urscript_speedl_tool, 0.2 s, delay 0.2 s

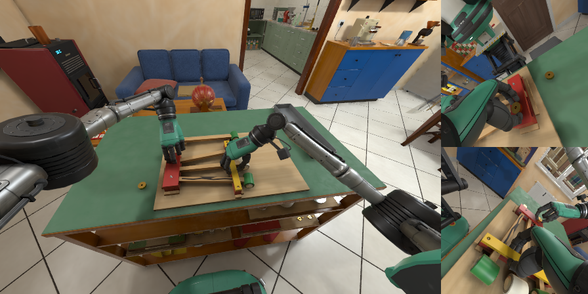R 57 431 318, -5 100 -1, -99 -5 -15, 18, tips 15 31 123, 23 63 125, 6 64 125, -10 43 56, -22 42 51. L -174 419 365, 0 100 -4, -29 4 96, 24, tips 15 -28 124, 23 -67 125, 6 -67 125, -10 -40 65, -21 -39 59. Base. Head -8 37. Camera 484, 1 71 71, 100 -2 0

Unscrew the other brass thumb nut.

speedl(in_tool([0.000, 0.000, 0.000, 0.00, 0.00, 0.00]), a=5) # right
rq_move(247) # right
set_thumb([0.000, 0.000, 0.000]) # right
set_index([0.000, 0.000, 0.000]) # right
set_middle([0.000, 0.000, 0.000]) # right
set_ring([0.000, 0.000, 0.000]) # right
set_little([0.000, 0.000, 0.000]) # right
speedl(in_tool([0.003, -0.002, -0.003, 0.01, -0.04, -1.16]), a=5) # left
rq_move(240) # left
set_thumb([0.001, 0.000, -0.003]) # left
set_index([0.001, -0.005, 0.001]) # left
set_middle([0.000, -0.001, 0.001]) # left
set_ring([0.000, -0.003, -0.008]) # left
set_little([0.002, -0.003, -0.005]) # left
set_base([0.000, 0.000, 0.00])
set_head([0.00, 0.00])
